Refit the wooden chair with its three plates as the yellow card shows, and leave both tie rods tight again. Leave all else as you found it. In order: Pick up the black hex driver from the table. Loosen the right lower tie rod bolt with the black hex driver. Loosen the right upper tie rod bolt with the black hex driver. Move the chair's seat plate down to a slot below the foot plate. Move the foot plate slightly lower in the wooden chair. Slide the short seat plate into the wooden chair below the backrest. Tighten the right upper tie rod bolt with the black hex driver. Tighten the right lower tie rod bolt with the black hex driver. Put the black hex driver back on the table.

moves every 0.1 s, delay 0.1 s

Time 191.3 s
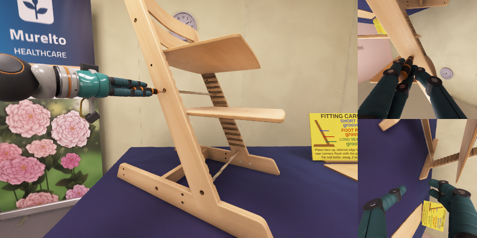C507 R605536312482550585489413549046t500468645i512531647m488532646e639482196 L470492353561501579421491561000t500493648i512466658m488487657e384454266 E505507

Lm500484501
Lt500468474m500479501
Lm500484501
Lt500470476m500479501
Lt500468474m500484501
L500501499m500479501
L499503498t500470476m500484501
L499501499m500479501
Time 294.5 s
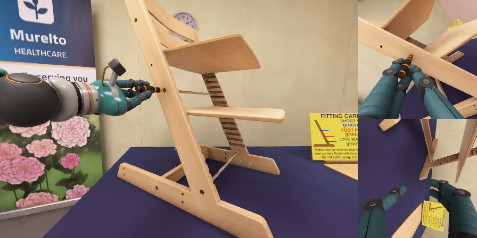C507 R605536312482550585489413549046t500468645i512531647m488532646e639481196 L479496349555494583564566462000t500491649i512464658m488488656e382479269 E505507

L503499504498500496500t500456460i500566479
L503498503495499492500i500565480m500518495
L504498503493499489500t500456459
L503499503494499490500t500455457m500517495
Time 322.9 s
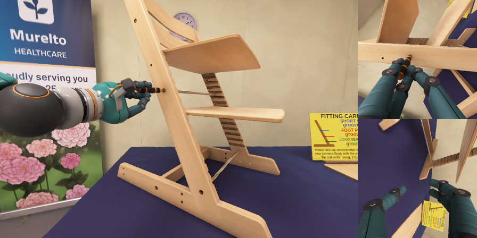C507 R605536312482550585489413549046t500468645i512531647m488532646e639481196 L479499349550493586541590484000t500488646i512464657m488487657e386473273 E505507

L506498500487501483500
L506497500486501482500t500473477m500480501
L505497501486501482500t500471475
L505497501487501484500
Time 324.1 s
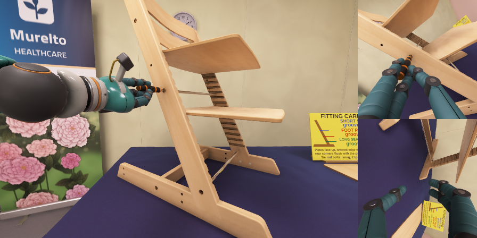C507 R605536312482550585489413549046t500468645i512531647m488532646e639481196 L481496348548498588571560463000t500488646i512464658m488487656e386475273 E505507

L504495502488501483500m500478501
L504495502488501483500
L503496503489501485500m500480501e501493500
L502498503493501491500m500478501e502490501
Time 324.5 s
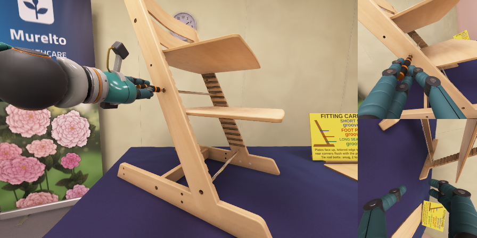C507 R605536312482550585489413549046t500468645i512531647m488532646e639481196 L482493347548501588582534455000t500488646i512464658m488488656e386475272 E505507

Lm500480501
Lm500478501
Lm500480501
L502501503499501498500m500478501
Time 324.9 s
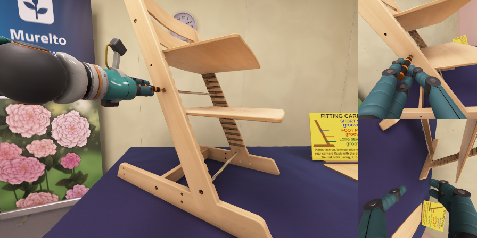C507 R605536312482550585489413549046t500468645i512531647m488532646e639481196 L482493347548502588584529453000t500488646i512464658m488488656e386472272 E505507

L503499503495501493500m500480501e504486502
L503496503491501488500m500478501e508471502
L503495503490501485500m500480501e508468501
L502495503490501484500m500478501e508472501
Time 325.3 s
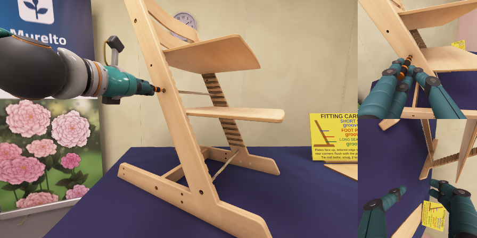C507 R605536312482550585489413548046t500468645i512531647m488532646e639481196 L482492347548504587586514452000t500488646i512464658m488488656e387466273 E505507

L502494504490501484500m500480501e507475500
L501494504490501486500m500478501e505479498
L502496504494501491500m500480501e504488499
L502499503m500478501
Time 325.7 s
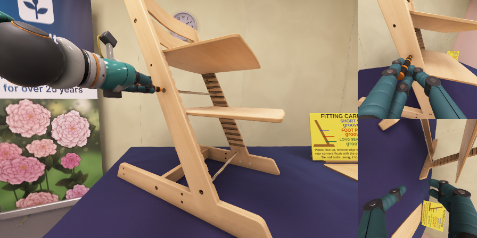C507 R605536312482550585489413548046t500468645i512531647m488532646e639481196 L482490347550507587587488451000t500488646i512464658m488488656e390455272 E505507

Lm500480501
Lm500478501
Lm500480501
L501500501m500478501
L500500500m500480501
L500500499m500478501
L500501499500501499500m500480501
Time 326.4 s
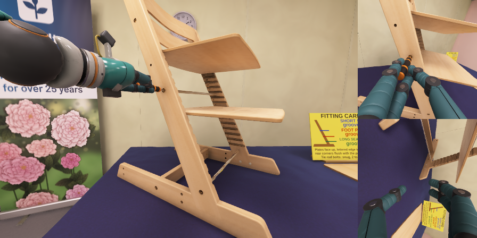C507 R605536312482550585489413549046t500468645i512531647m488532646e639481196 L482490347550506586586487451000t500488646i512464658m488488656e390454271 E505507

L498503500502503498500m500478501
L496505500504504497500m500480501
L496505500503503498500m500478501
Lm500480501
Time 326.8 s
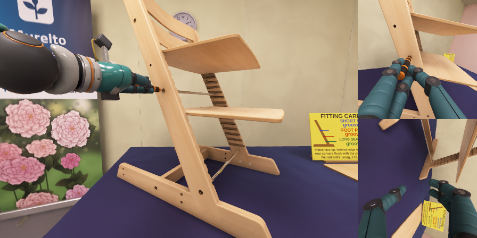C507 R605536311482550585489413549046t500468645i512531647m488532646e639481196 L481490347553502585584486448000t500488646i512464658m488488656e388456271 E505507

L501502502501501501500m500478501
L503502504501500502500m500480501
L503501504499500499500m500478501
L503500504497500496500m500480501
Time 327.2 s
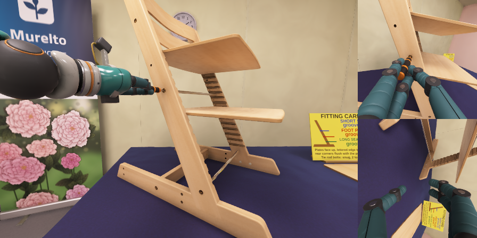C507 R605536312482550585489413549046t500468645i512531647m488532646e639481196 L481491348554501584584488447000t500488646i512464658m488488656e388458272 E505507

L503500504498500498500m500478501
L503501504500501501500m500480501
L503502504501501501500m500478501
Lm500480501
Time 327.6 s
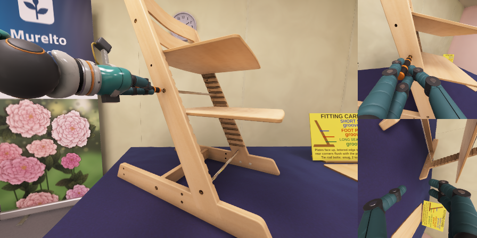C507 R605536312482550585489413549046t500468645i512531647m488532646e639481196 L481491348554501584584486447000t500488646i512464658m488488656e388458272 E505507

L503501504m500478501
Lm500480501
Lm500478501
L502501502m500480501
L501500501m500478501
Lm500480501
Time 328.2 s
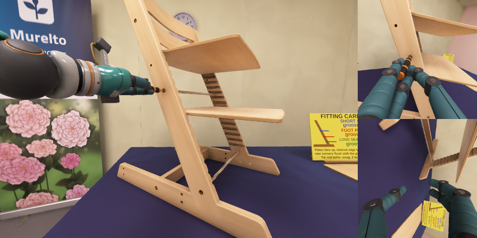C507 R605536312482550585489413549046t500468645i512531647m488532646e639481196 L481491347554501584584486447000t500488646i512464658m488488656e388458271 E505507

Lm500478501
Lm500480501
L502500501m500478501
Lm500480501
Lm500478501
Lt500478488i500540494m500487501
Lt500505501i500487499m500485502
Lt500517503i500490498m500487501
Li500490498
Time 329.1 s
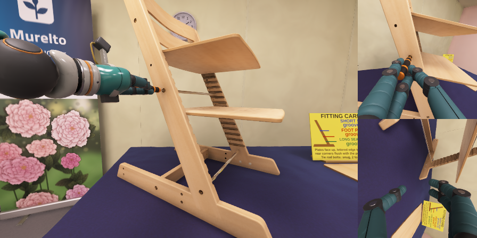C507 R605536312482550585489413549046t500468645i512531647m488532646e639481196 L481490347554501584583486447000t500488647i512461657m488487657e387458271 E505507

Lt500517502i500490497m500488501
Lt500511500i500490497m500488501
Lt500503498i500490496m500488501
Lt500497496i500490496
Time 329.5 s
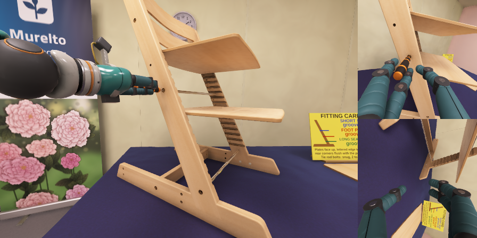C507 R605536312482550585489413549046t500468645i512531647m488532646e639481196 L481491347554501584583486446023t500506648i512449655m488483657e387458271 E505507

Lt500495496i500496497m500489501
Lt500498499i500502498m500489501
Lt500501502i500506499
Li500507500m500489500
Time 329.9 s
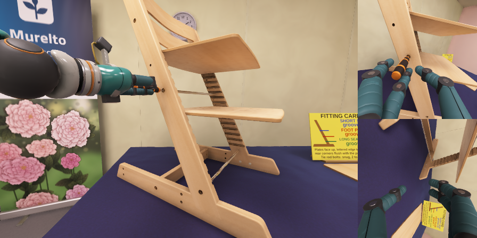C507 R605536312482550585489413549046t500468645i512531647m488532646e639481196 L482491347554501584583486446024t500504645i512443651m488482657e387458271 E505507

Lm500489500
Lm500489500
L496499499m500489500
L495499496
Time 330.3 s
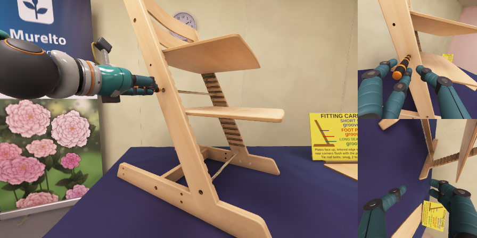C507 R605536312482550585489413549046t500468645i512531647m488532646e639481196 L482491347554501584583486446023t500506647i512450651m488481657e388458271 E505507

L492499490
L488499485
L485499482502499503500m500489500
L485501483505499506500
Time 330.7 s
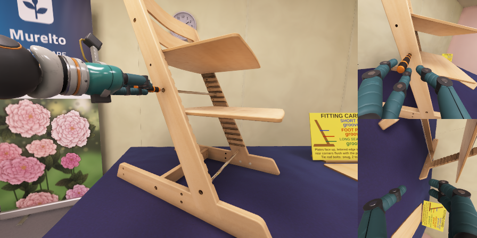C507 R605536312482550585489413549046t500468645i512531647m488532646e639481196 L478491342554501584583486446024t500506647i512450651m488480657e384458268 E505507

L487503490509500512500
L488505497512500517500m500489500e496495494
L491506502516499522500m500489500
L494507504519499526500t500500499i500500499m500489500
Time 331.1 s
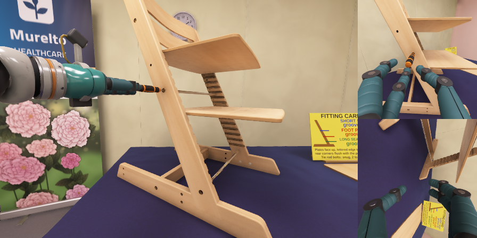C507 R605536311482550585489413549046t500468645i512531647m488532646e639481196 L472492338554499584584511447025t500506647i512450651m488476658e381457264 E505507

L496508504519500528500t500500498i500499497m500489500
L496506504519500528500t500500497m500489500
L497506503520500528500i500499497m500489500
L497506502520500528500i500499498m500489499e506494504
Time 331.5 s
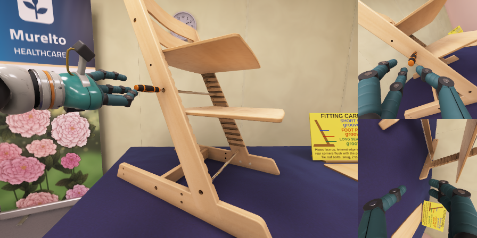C507 R605536312482550585489413549046t500468645i512531647m488532646e639481196 L470495340554497584569559458029t500505645i512450649m488469658e382456265 E505507

L496504502519500528500m500489499
L496502503519500528500m500489498
L495503504519500527500m500489498
L494501503519500526500m500490497
